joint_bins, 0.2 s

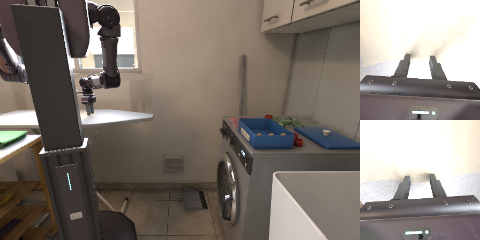R joints 12 -2 -20 74 -26 -86 -22, 476 -56 53, 0 0 -100, 93 -37 0, 40. L joints 31 3 -8 50 -32 -78 -80, 581 177 53, 0 0 -100, -89 45 0, 40. Torso joints 945. Base. Camera -958 -191 407, 89 -33 -30, -35 -94 0

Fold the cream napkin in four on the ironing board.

131 130 125 118 130 135 128 75 132 129 123 115 133 137 126 74 128 128 128 128
